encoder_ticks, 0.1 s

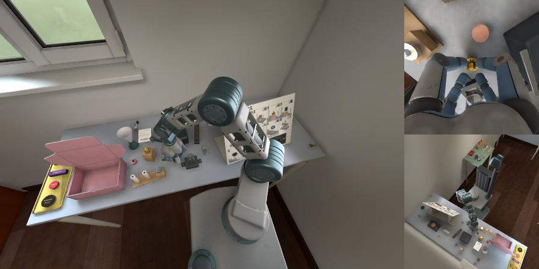R joints 27 -90 34 107 0 39 129, 387 266 839, 0 0 -100, 39 -92 0, 30, tips 0 -25 158, 24 0 157, 0 24 157, -24 0 157. Torso joints 593. Base. Head -6 54. Camera 12 156 1555, 58 -6 -81, -10 -100 0
2357,1028,2438,3263,2050,2490,3519,30,0,-25,158,24,0,157,0,24,157,-24,0,157,593,0,0,2048,1984,2667

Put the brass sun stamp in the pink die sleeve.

2356,1029,2454,3265,2050,2470,3519,30,0,-25,158,25,0,157,0,25,157,-24,0,157,593,0,0,2048,1984,2667
